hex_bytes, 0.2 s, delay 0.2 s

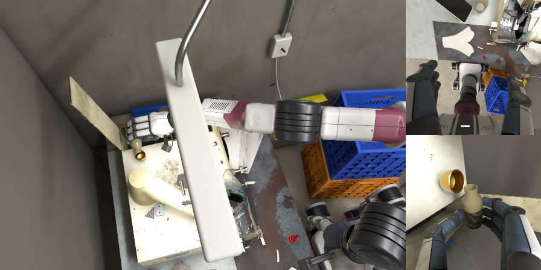R -218 942 476, -86 50 -11, -49 -86 -13, 30, tips 0 -25 145, 23 23 146, 0 23 147, -23 23 146. L 252 708 84, 0 100 0, -24 0 97, 126, tips 0 76 145, 23 -74 147, 0 -74 147, -23 -74 147. Camera 1106, 0 89 45, 100 0 0

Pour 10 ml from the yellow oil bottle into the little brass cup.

801800800800800800DFD800800800800800800800800800800800800800800800800800800000800800800800800800800800800800800800
